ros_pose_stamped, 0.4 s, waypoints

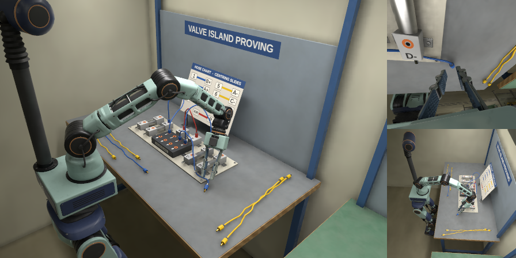R 497 -182 69, -46 -21 -86, 42 -91 0, 30. Base. Camera -257 -981 899, 56 67 -48, 77 -63 2
pose: {position: {x: 0.4969, y: -0.1823, z: 0.0687}, orientation: {x: 0.942, y: 0.210, z: -0.254, w: 0.054}}
gripper: {position: 0.0300}
base: {forward: 0.0000, left: 0.0000, turn_left: 0.000}

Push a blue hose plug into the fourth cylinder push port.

pose: {position: {x: 0.4960, y: -0.1834, z: 0.0632}, orientation: {x: 0.943, y: 0.212, z: -0.252, w: 0.055}}
